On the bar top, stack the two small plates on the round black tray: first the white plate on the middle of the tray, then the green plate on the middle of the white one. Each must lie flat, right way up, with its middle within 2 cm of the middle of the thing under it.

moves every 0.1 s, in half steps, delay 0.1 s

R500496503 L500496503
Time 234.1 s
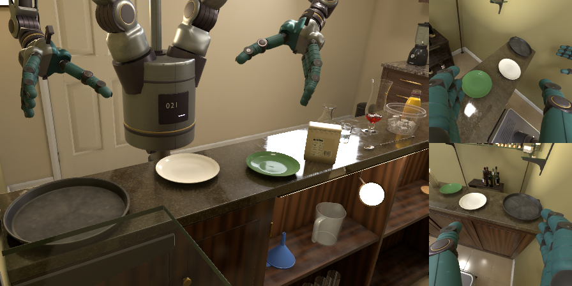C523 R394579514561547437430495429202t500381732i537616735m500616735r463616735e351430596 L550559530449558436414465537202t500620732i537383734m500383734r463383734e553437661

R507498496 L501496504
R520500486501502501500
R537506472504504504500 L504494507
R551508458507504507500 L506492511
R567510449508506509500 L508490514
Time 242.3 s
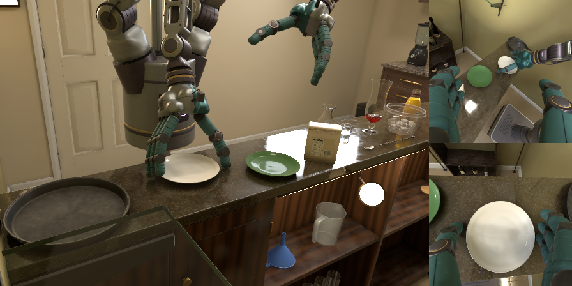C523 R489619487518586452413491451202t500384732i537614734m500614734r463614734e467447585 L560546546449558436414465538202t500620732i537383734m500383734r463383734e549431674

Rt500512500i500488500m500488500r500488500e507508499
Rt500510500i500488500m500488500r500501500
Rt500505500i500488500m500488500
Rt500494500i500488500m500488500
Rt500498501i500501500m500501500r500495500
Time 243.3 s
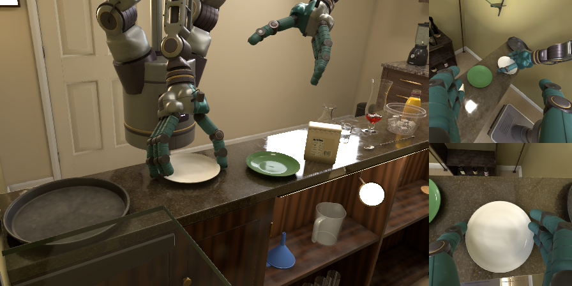C523 R489619487518586453413491451162t500397733i537587736m500587736r463605734e467447585 L560546546449558436414465538202t500620732i537383734m500383734r463383734e549431674

Rt500516502i500497500m500495500r500482503
hold
hold
hold
hold
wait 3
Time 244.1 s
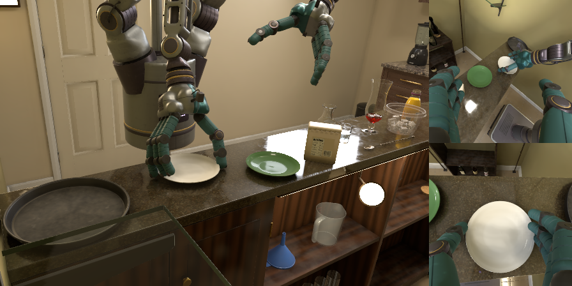C523 R489619487518586452413491451161t500398732i537583736m500587735r463605733e467447585 L560546546449558436414465538202t500620732i537383734m500383734r463383734e549431674

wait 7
R499496501
hold
hold
R497486503
R497472503
R494450500
R487434493
R468428476503504500500
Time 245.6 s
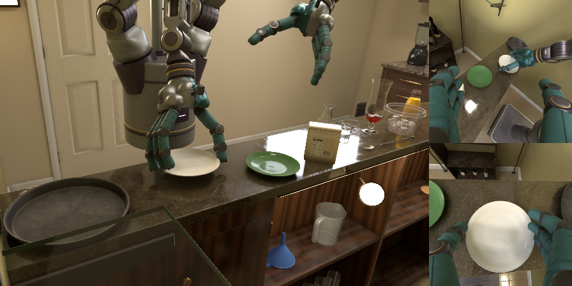C523 R488612487518586452413490451161t500398732i537583736m500587735r463605733e464443587 L560546546449558436414465538202t500620732i537383734m500383734r463383734e549431674

R445432455503506500500
R426454438501508499500
R416476431501510499500
R415490430500512497500
R415494430499512499500
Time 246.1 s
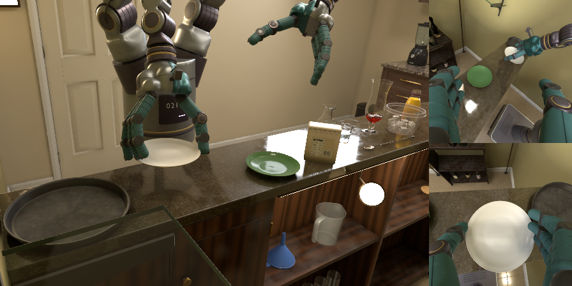C523 R472601473514587452410490457161t500398732i537583736m500587735r463605733e440435579 L560546546449558436414465537202t500620732i537383734m500383734r463383734e549431674

R415494432500512500500
R415492432500514500500
R413492431499514499500e450520454
R416496431499512499500t500515502r500481503e453524454
R419494431499512499500e445526455
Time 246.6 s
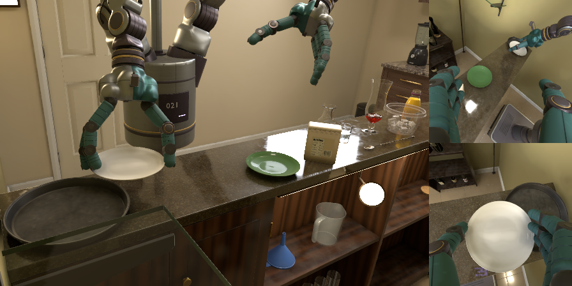C523 R449601454508587451406491469161t500398732i537583736m500587735r463605733e423438566 L560546546449558436414465537202t500620732i537383734m500383734r463383734e549431674

R416494431497514500500e444530457
R415498432497512500500e447532457
R417504435499510499500e452536457
R433516445499508499500e467540457
R448528458497506500500
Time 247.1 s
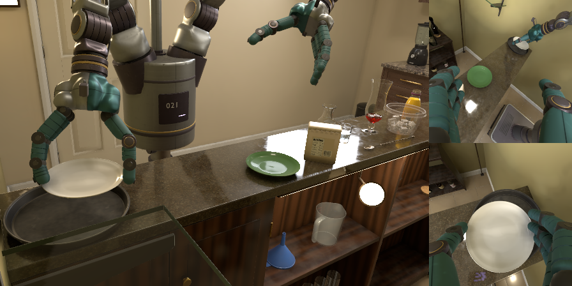C523 R426602435502587451403491479161t500398732i537583736m500587735r463604733e407445555 L560546546449558436414465537202t500620732i537383734m500383734r463383734e549431674

R469530477
R489526491
R497510500
R501500504497500500500
hold
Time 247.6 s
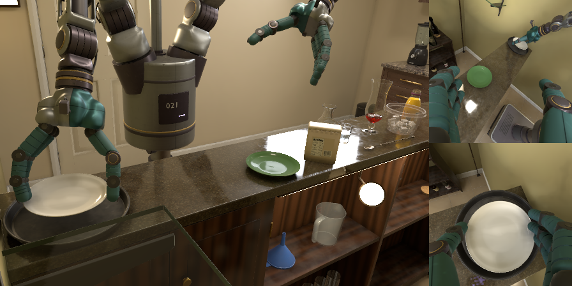C523 R420610430501587450402491481161t500398732i537583736m500587735r463604733e403452549 L560546545449558436414465537202t500620732i537383734m500383734r463383734e549431674

hold
hold
hold
R503494503
hold
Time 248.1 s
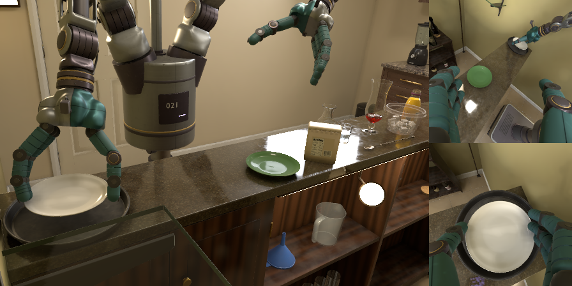C523 R420610430501586450402490481161t500398732i537583736m500587735r463604733e405452549 L560546545449558436414465537202t500620732i537383734m500383734r463383734e549431674

hold
R501494504
hold
hold
R499502499
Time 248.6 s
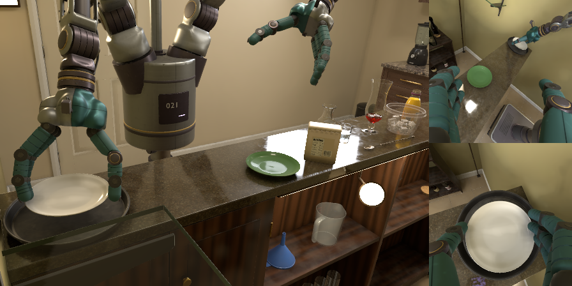C523 R421610430501586450402490481161t500398732i537583736m500587735r463604733e405452549 L560546546449558436414465537202t500620732i537383734m500383734r463383734e549431674

R499510496
R499518496
R499520499
R499520501
R500514503
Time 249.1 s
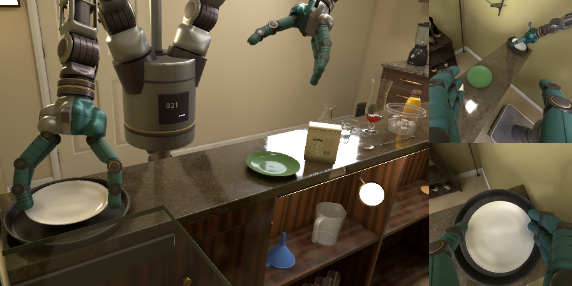C523 R421615428501587450402491481161t500398732i537583736m500587735r463604733e406455546 L560546545449558436414465537202t500620732i537383734m500383734r463383734e549431674

R501506504
R501502504t500510502m500497500r500485503
R499500504t500504501m500499500r500495501
Rt500499500i500501500m500501500r500501500
Rt500499500i500502500m500502500r500501500
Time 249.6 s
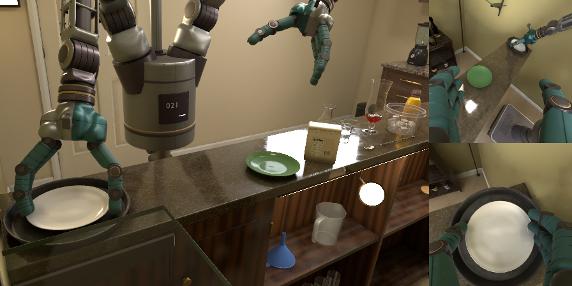C523 R421618428501586450402490481162t500397732i537583736m500587735r463605733e408457545 L560546546449558436414465537202t500620732i537383734m500383734r463383734e549431674

Rt500498500i500503500m500503500r500502500
Rt500498500i500503500m500503500r500502500
Rt500496500i500508500m500508500r500505500
R500496503t500494500i500519500m500515500r500507501
Rt500494501i500521499m500518499r500508501
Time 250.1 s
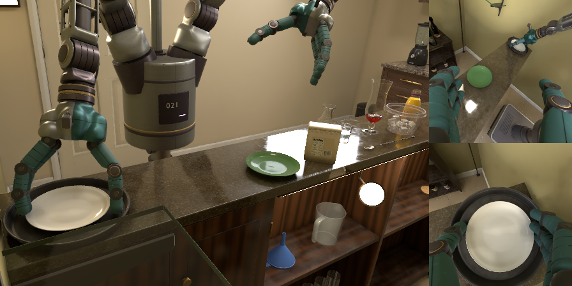C523 R421617428501586450402490481173t500392732i537590736m500594735r463611733e408457545 L560546546449558436414465537202t500620732i537383734m500383734r463383734e549431674

Rt500495500i500515499m500513499r500504501
Rt500497500i500507499r500499501
Rt500497500r500496501
Rt500498500m500501500r500495501
Rt500499499r500496500
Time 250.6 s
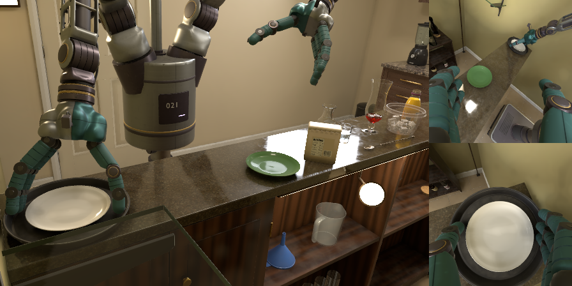C523 R420617428501586450402491481195t500387732i537609735m500610735r463614734e407457545 L560546546449558436414465538202t500620732i537383734m500383734r463383734e549431674

Rt500500499r500497500
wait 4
Rt500499500
hold
hold
R500484503
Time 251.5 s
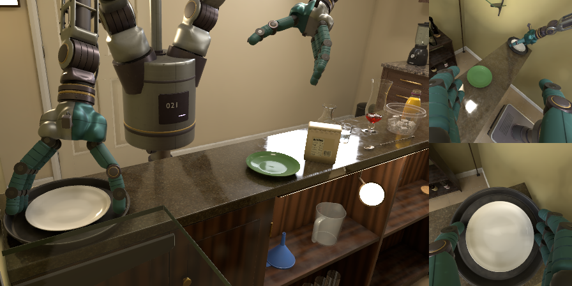C523 R421617428501586450402490481195t500387732i537610735m500610734r463610735e407457545 L560546546449558436414465537202t500620732i537383734m500383734r463383734e549431674

R500470503
R504450504
R513438510
R541434525500494500500t500501500e495466530
R567442541500488500500t500503500i500498500m500497500r500497500e509466533
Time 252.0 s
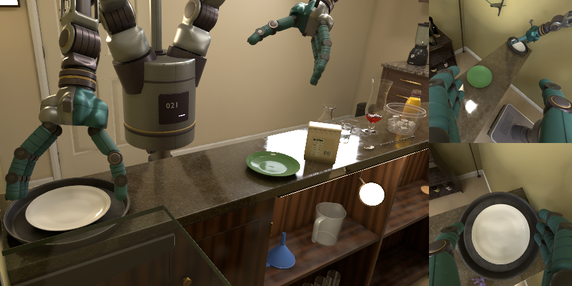C523 R423607430502586449402490481196t500386732i537610735m500610734r463610735e405452549 L560546546449558436414465538202t500620732i537383734m500383734r463383734e549431674

R588462554500484500500t500506500i500496500m500495500r500495500e525472529
R594482556500480500500i500496500m500495500r500495500e535482522
R597494556501478501500t500503500i500496500m500497500r500497500
R598498558501478501500t500501501i500499500r500499500
R597498559500478500500t500499500i500499500r500499500
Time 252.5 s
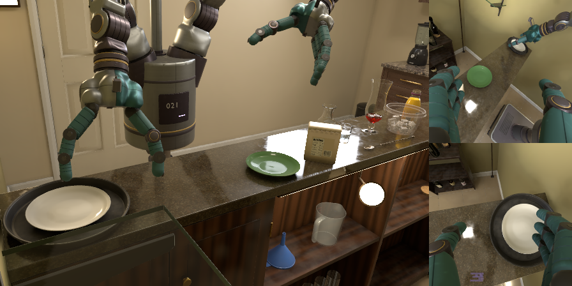C523 R447601443510586450407490464184t500393732i537604735m500604735r463604735e411444558 L560546546449558436414465538202t500620732i537383734m500383734r463383734e549431674

R597498559501476499500t500501501m500499500
R595498558501474499500t500507502i500497501m500496501r500497501
R594496556501474499500t500501500i500501500m500499500r500500499
R595498558501474499500t500504500i500499500m500498500r500498500e518502502
R594498556500474497500t500498498i500501499m500502499r500501499e518504499
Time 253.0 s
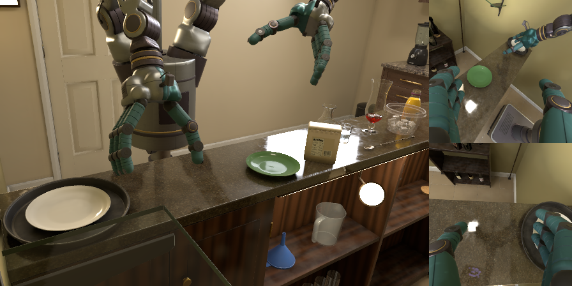C523 R473601458521586453418490444179t500395733i537603735m500602735r463602735e419441563 L560546546449558436414465537202t500620732i537383734m500383734r463383734e549431674

R595498558500472497500t500498499
R594498556501472499500m500502500
R594498556501474499500r500501500
R594498556500474497500
R595498558500474497500
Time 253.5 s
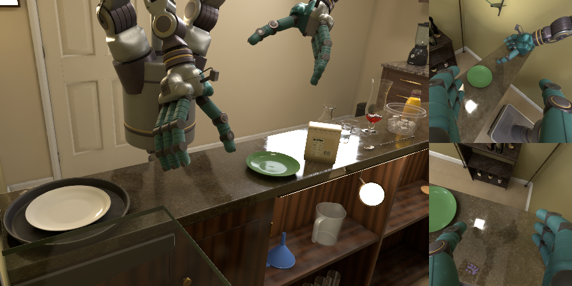C523 R500601472532586459434489426182t500394732i537604735m500604735r463604734e424441564 L560546546449558436414465537202t500620732i537383734m500383734r463383734e549431674

R594498556501474499500
R593498555501474499500e506524475
R591498556500474497500e513524479
R594498556500476497500e516526476
R594496556500478497500
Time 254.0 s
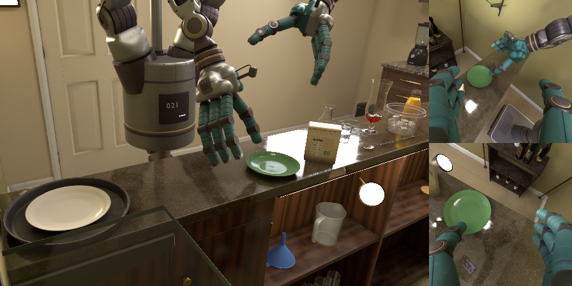C523 R526601487540585467453489412182t500393732i537604735m500604735r463604734e428444562 L560546546449558436414465537202t500620732i537383734m500383734r463383734e549431674

R594500556500480497500
R591508554500482497500
R577520548501486496500
R556530535501490496500
R532532522e547526499
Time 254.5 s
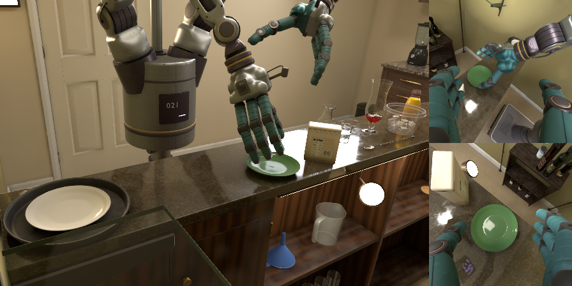C523 R550604501545586475468489406182t500393732i537604735m500604735r463604734e437450558 L560546546449558436414465537202t500620732i537383734m500383734r463383734e549431674

R513528510e541518505
R501514504e523512500
Re509508497
hold
hold
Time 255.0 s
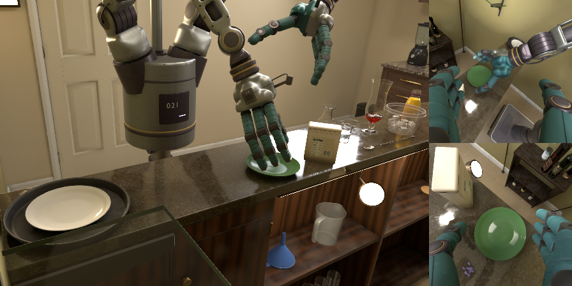C523 R554609503547585475469490406182t500393732i537604735m500604735r463604734e445453559 L560546546449558436414465537202t500620732i537383734m500383734r463383734e549431674

hold
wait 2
R493498498
hold
hold
R496496501
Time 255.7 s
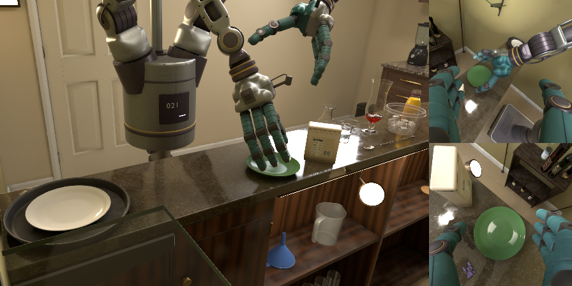C523 R554610502547585475469490406182t500393732i537604735m500604735r463604734e445453559 L560546546449558436414465538202t500620732i537383734m500383734r463383734e549431674

hold
R497498500
R500506500
R501514499
R501522499499500501500
R501526499
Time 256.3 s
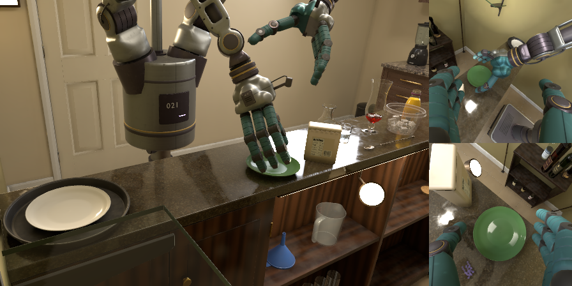C523 R554611502547585475469490406182t500393732i537604735m500604735r463604734e446455559 L560546546449558436414465537202t500620732i537383734m500383734r463383734e549431674

R500526500
R497518500
R496512501
R496506501
hold
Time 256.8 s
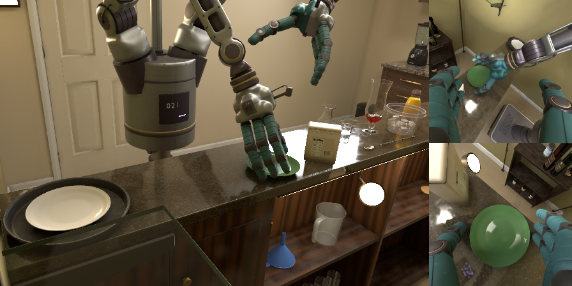C523 R554618502546585475469489406182t500393732i537604735m500604735r463604734e451458559 L560546546449558436414465538202t500620732i537383734m500383734r463383734e549431674

R497498500
hold
R497498500t500505500i500496500m500497500r500495500
Rt500510500i500490500m500491500r500490500
Rt500512500i500488500m500489500r500487500
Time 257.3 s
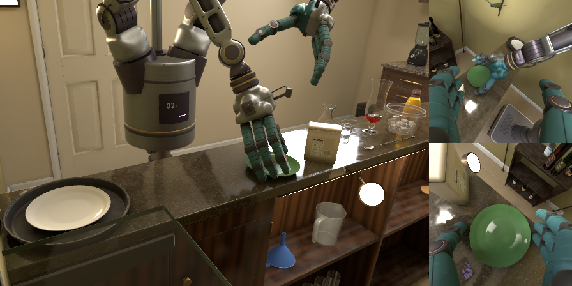C523 R555619502546585476469490405181t500394732i537603735m500603735r463603734e451458559 L560546546449558436414465538202t500620732i537383734m500383734r463383734e549431674

Rt500510500i500488500m500489500r500487500
Rt500507500i500488500m500488500r500501500
Rt500494500i500488500m500488500
Ri500490500m500488500
Ri500495500m500495500
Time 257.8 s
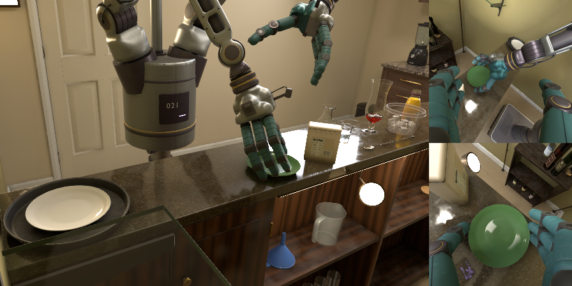C523 R555619502546585475469490406154t500403732i537583734m500585735r463595734e451458559 L560546546449558436414465538202t500620732i537383734m500383734r463383734e549431674

Rt500501500i500499500m500501500r500499500
Rt500513501i500497500m500498500r500494501
Rt500520501i500494500m500494500r500491501
Rt500522501i500491500m500491500r500490501
Rt500517501r500489501
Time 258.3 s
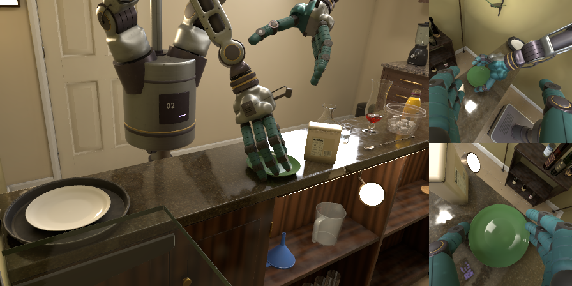C523 R555619502546585475469489406145t500405732i537576734m500578735r463593735e452458559 L560546546449558436414465538202t500620732i537383734m500383734r463383734e549431674

Rt500517501i500494500m500489500r500486501
Rr500485501
hold
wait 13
R497494503
hold
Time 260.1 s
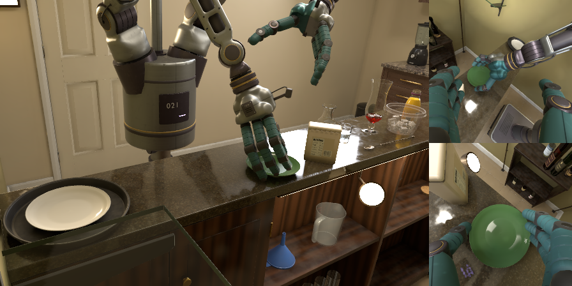C523 R555619502546585475469489406143t500408732i537568734m500579735r463594734e452458559 L560546546449558436414465538202t500620732i537383734m500383734r463383734e549431674

hold
hold
R496484501
R496470501
R494450500
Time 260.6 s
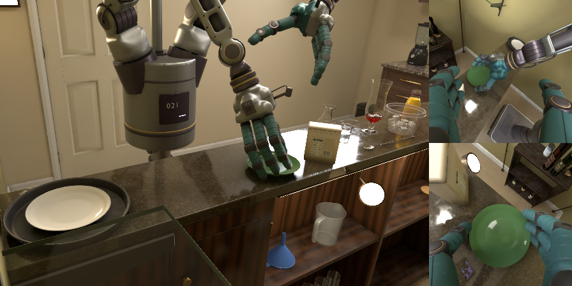C523 R555617502546585475469489406143t500408732i537568734m500579735r463594734e452457560 L560546546449558436414465538202t500620732i537383734m500383734r463383734e549431674

R492438500
R473422490500506500500
R452418480501510499500
R430436465501514499500
R413464454500516500500e446480496
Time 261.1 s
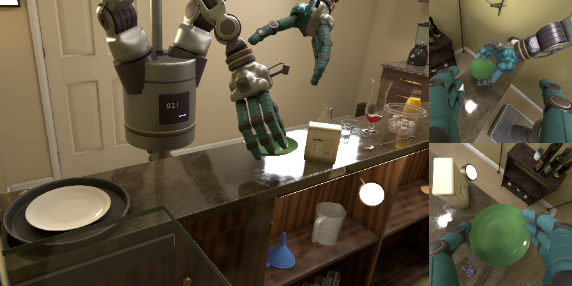C523 R548599498545585472463489408142t500408732i537567734m500578735r463594734e439449561 L560546546449557436414465538202t500620732i537383734m500383734r463383734e549431674

R406486452501516501500e462486498
R403496449501518501500
R403498449500522500500
R404496451500522500500
R404494453499522501500
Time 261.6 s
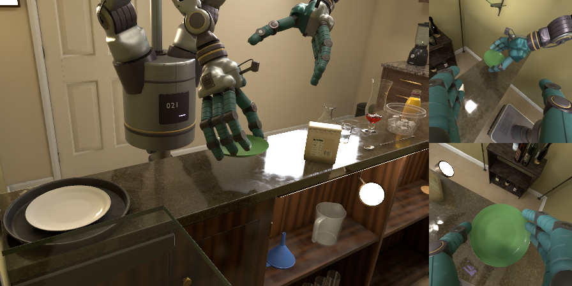C523 R523597485540584465448490415142t500408732i537567734m500578735r463594734e429442563 L560546546449558436414465538202t500620732i537383734m500383734r463383734e549431674

R402496451500524503500
R407496451500526503500
R406496449500526503500
R407496451499526501500r500484502e506498506
R404496451499526501500e507500504
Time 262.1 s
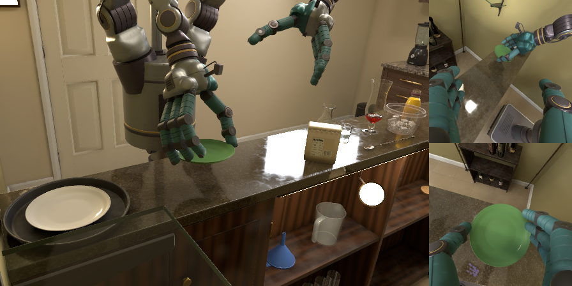C523 R498597471532585457430490429142t500408732i537567734m500578735r463594734e423439566 L560546546449558436414465538202t500620732i537383734m500383734r463383734e549431674

R406496452500526503500e506502500
R407494451500524503500
R409494449499524501500
R406496449499526501500
R407496451499524501500
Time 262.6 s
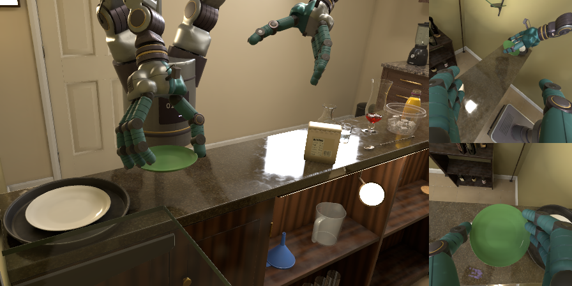C523 R473597457521585451416491447142t500408732i537567734m500578735r463594734e420438565 L560546546449558436414465538202t500620732i537383734m500383734r463383734e549431674

R407496451497524503500
R404496451499522501500
R409494452499522501500e488516479
R404494451500522503500e488518479
R410494451499520501500
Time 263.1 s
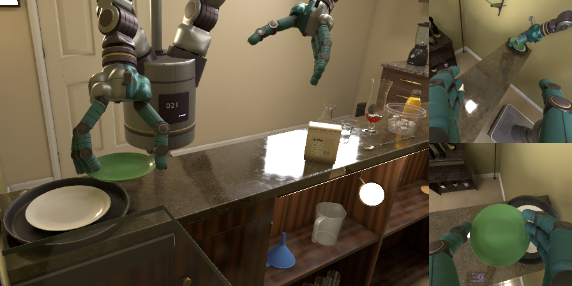C523 R447597443510585448406490466142t500408732i537567734m500578735r463594734e414441561 L560546546449558436414465538202t500620732i537383734m500383734r463383734e549431674

R407500451499518501500
R412506452497516500500
R424518459497512500500
R442528470497508500500
R463530483499504501500
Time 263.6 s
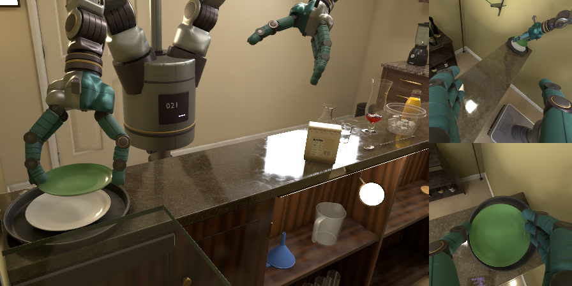C523 R424601430502585448403490480142t500408732i537567734m500578735r463594734e405446555 L560546546449558436414465537202t500620732i537383734m500383734r463383734e549431674

R483524494
R497512503
hold
R504492504
hold
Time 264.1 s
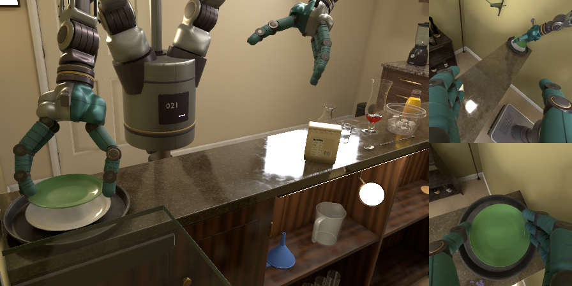C523 R421606428501585447402490481142t500408732i537567734m500578735r463594734e405450551 L560546545449558436414465538202t500620732i537383734m500383734r463383734e549431674

hold
hold
R501496504
R503496506
hold
hold
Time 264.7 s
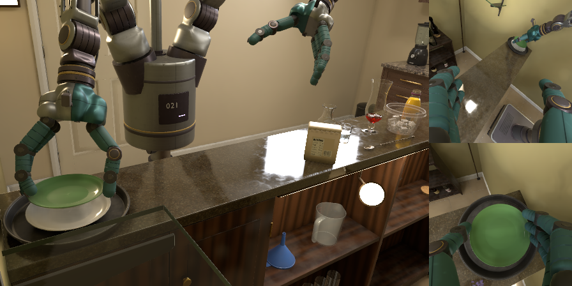C523 R421606429501585447402489481142t500408732i537567734m500578735r463594734e406450551 L560546546449558436414465537202t500620732i537383734m500383734r463383734e549431674

hold
R501502504
R500512506
R500520506
R499520504
R499516504
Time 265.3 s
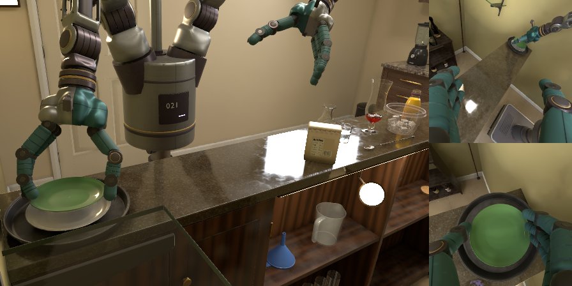C523 R421609429501585447402489481142t500408732i537567734m500578735r463594734e408452550 L560546546449558436414465537202t500620732i537383734m500383734r463383734e549431674

R500514503
R500508503
R497504503t500511501m500492500r500487502
R499498504t500504501m500497500r500496501
Rt500499500i500501500m500501500r500501500
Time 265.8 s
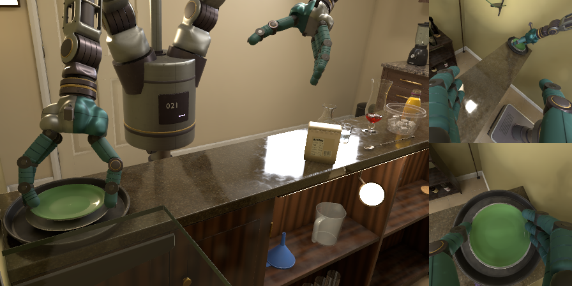C523 R421614429501585447402489481142t500408732i537567734m500578735r463594734e411454548 L560546546449558436414465537202t500620732i537383734m500383734r463383734e549431674

Rt500499500i500502500m500502500r500501500
Rt500498500i500503500m500503500r500502500
Rt500498500i500503500m500503500r500502500
Rt500496500i500509500m500509500r500505500
Rt500494500i500519500m500513500r500509500
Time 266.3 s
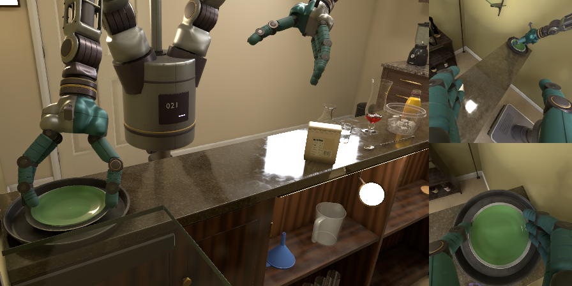C523 R421614429501585447402489481147t500405732i537570734m500581735r463597734e411454548 L560546546449558436414465538202t500620732i537383734m500383734r463383734e549431674

Rt500490500i500523500m500517500r500510501
Rt500490500i500520500m500513500r500509501
Rt500495500i500514500r500503501
Rr500499500
Rt500502500r500496500
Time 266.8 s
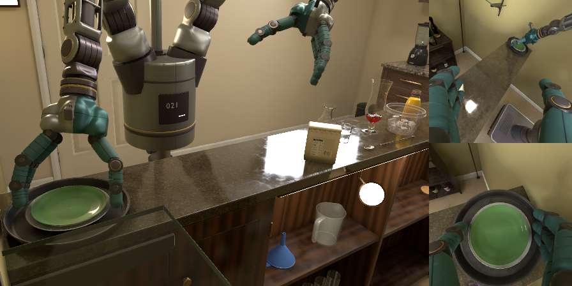C523 R421614429501585447402489481178t500394732i537598735m500600735r463610735e411454548 L560546546449558436414465538202t500620732i537383734m500383734r463383734e549431674

Rr500496500
Rr500496500
Rr500496500
Rr500496499
hold
Rr500499500
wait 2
R500484503
R500470503
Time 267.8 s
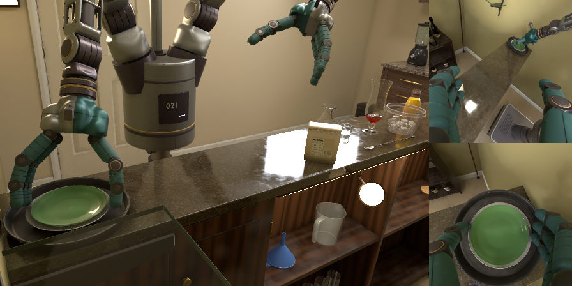C523 R421614429501585447402489481176t500396732i537601735m500601735r463601735e411454548 L560546546449558436414465537202t500620732i537383734m500383734r463383734e549431674

R500452506e483480514
R498438510
R500424520
R500416531
R501414541
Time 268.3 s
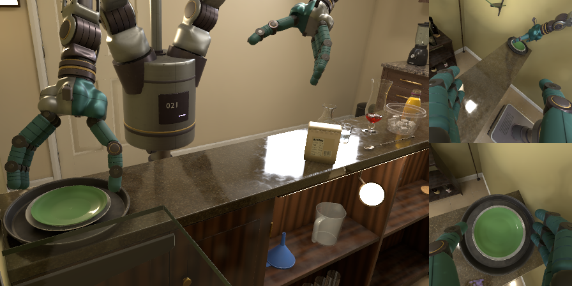C523 R421601431501585447402489481176t500396732i537601735m500601735r463601735e406446554 L560546546449558436414465538202t500620732i537383734m500383734r463383734e549431674

R499418545
R498430544e474462548
R498442538
R500458528
R498470518
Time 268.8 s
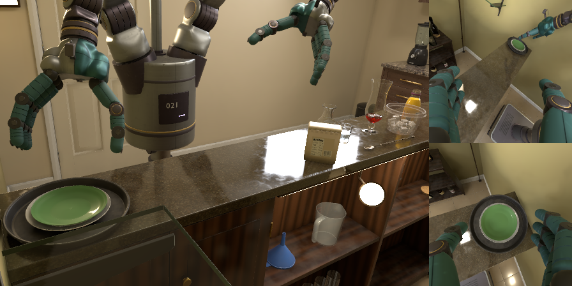C523 R421581441501584446402489481176t500396732i537601735m500601735r463601735e398433570 L560546546449558436414465538202t500620732i537383734m500383734r463383734e549431674

R500484511
hold
hold
hold
hold
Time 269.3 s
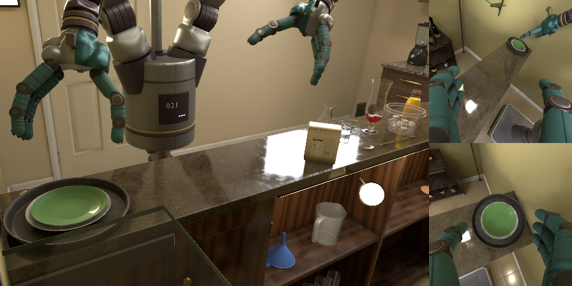C523 R421578444501585447402489481176t500396732i537601735m500601735r463601735e396431572 L560546546449558436414465538202t500620732i537383734m500383734r463383734e549431674

hold
hold
hold
hold
hold
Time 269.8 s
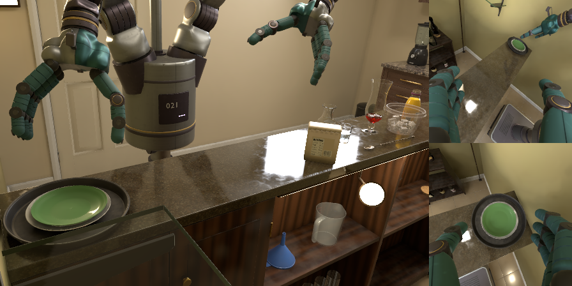C523 R421578444501585447402489481176t500396732i537601735m500601735r463601735e396431572 L560546546449558436414465538202t500620732i537383734m500383734r463383734e549431674

hold
hold
hold
hold
hold
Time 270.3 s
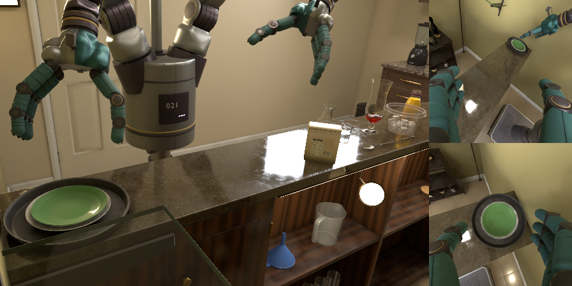C523 R421578444501585447402489481176t500396732i537601735m500601735r463601735e396431572 L560546546449558436414465538202t500620732i537383734m500383734r463383734e549431674

done
